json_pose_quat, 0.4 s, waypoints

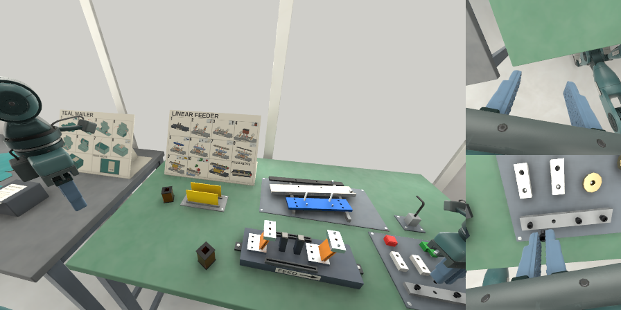R 401 -396 81, -1 0 -100, 13 -99 0, 8. L 327 413 235, 1 0 -100, -43 -90 0, 58. Base. Head 11 31. Camera 117 17 513, 84 17 -52, 20 -98 0
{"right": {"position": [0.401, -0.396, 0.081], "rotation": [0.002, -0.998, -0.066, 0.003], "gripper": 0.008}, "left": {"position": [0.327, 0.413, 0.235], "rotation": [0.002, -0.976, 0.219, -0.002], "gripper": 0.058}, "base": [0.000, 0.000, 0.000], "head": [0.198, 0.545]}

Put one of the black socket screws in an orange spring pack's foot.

{"right": {"position": [0.405, -0.332, 0.122], "rotation": [0.003, -0.957, -0.289, 0.003], "gripper": 0.000}}
